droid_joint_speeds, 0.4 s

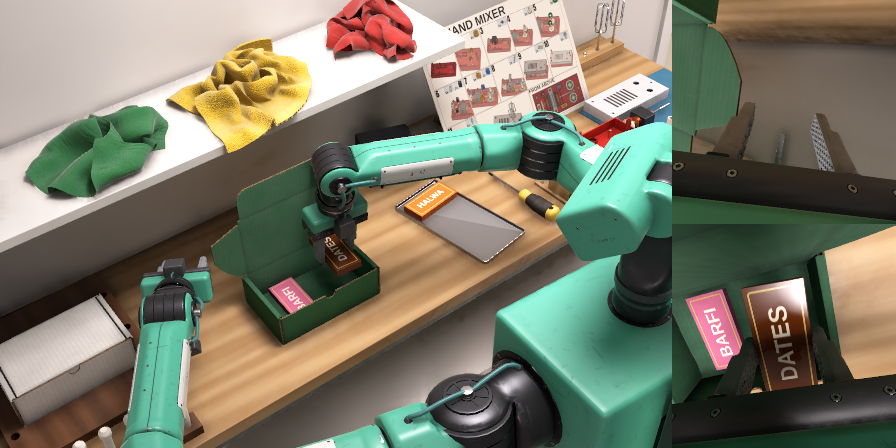R joints 91 -3 -86 70 -98 91 -106, 628 138 99, 14 0 -99, -2 -100 0, 51. L joints 81 79 -85 105 -93 19 0, 685 408 159, 83 -41 -38, 44 90 -1, 55. Torso joints 574. Base. Camera -438 685 1211, 67 -35 -66, -51 -86 -6

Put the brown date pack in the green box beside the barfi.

[0.00, -0.10, -0.01, -0.14, -0.01, -0.04, -0.20, 0.54, 0.00, 0.00, 0.00, 0.00, 0.00, 0.00, 0.00, 0.50, 0.000, 0.000, 0.000, 0.000]
